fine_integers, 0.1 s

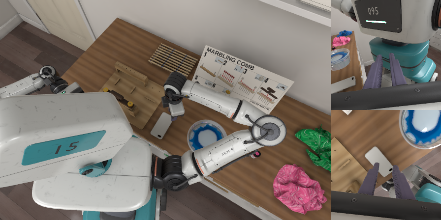R 311 -228 193, 0 0 -100, -96 -27 0, 34. L 235 114 244, -70 -67 -25, -69 72 1, 17. Base. Camera -11 -211 993, 39 2 -92, 5 -100 0
31150,-22837,19256,25069,-18927,-50,3406,23470,11389,24403,6952,-17218,5299,1746,0,0,0

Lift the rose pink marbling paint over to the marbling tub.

31053,-22931,19258,25042,-18922,-54,3406,23447,11380,24406,6979,-17229,5302,1745,1,-1,-1276
